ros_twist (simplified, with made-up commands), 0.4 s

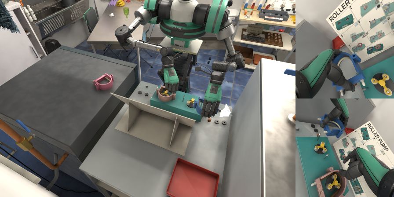R 444 100 158, 1 -1 -100, 78 63 0, 12, tips 15 27 125, 15 66 126, 6 44 74, -10 40 66, -22 39 60. L 490 299 151, 2 1 -100, -100 -7 -2, 96, tips 15 16 121, 21 -109 122, 4 -102 126, -12 -102 121, -28 -102 103. Base. Camera 1126 275 834, -61 -30 -73, -42 91 -2

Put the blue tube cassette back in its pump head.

right_twist: {linear: {x: 0.044, y: -0.220, z: 0.027}, angular: {x: 0.02, y: 0.02, z: 0.31}}
right_gripper: {position: 0.012}
right_thumb: {thumb_x: 0.000, thumb_y: 0.000, thumb_z: 0.000}
right_index: {index_x: 0.000, index_y: 0.000, index_z: 0.000}
right_middle: {middle_x: 0.000, middle_y: 0.000, middle_z: 0.000}
right_ring: {ring_x: 0.000, ring_y: 0.000, ring_z: 0.000}
right_little: {little_x: 0.000, little_y: 0.000, little_z: 0.000}
left_twist: {linear: {x: -0.151, y: -0.154, z: 0.005}, angular: {x: 0.00, y: 0.01, z: -0.08}}
left_gripper: {position: 0.091}
left_thumb: {thumb_x: 0.000, thumb_y: 0.000, thumb_z: 0.000}
left_index: {index_x: 0.000, index_y: -0.003, index_z: -0.001}
left_middle: {middle_x: -0.001, middle_y: -0.002, middle_z: -0.001}
left_ring: {ring_x: 0.000, ring_y: 0.000, ring_z: 0.000}
left_little: {little_x: 0.000, little_y: 0.000, little_z: 0.000}
cmd_vel: {linear: {x: 0.000, y: 0.000}, angular: {z: 0.000}}
